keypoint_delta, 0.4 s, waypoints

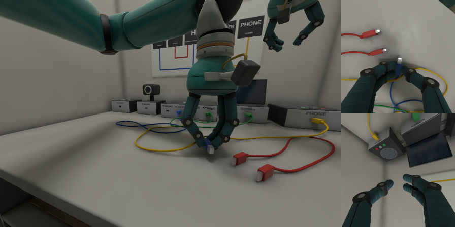R 349 -137 375, 58 63 52, -67 0 74, 20, tips 0 -19 145, 12 18 147, -12 18 147. L 73 97 211, 0 100 1, -99 0 -14, 7, tips 0 13 146, 12 -10 147, -12 -12 147. Base. Head 38 12. Camera 983, 0 21 98, 100 0 0

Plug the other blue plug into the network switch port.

R500500500503500497497500503t500500500i500500500m500500500 L500484500507500501493500499t500480491i500516493m500516493 B500500500
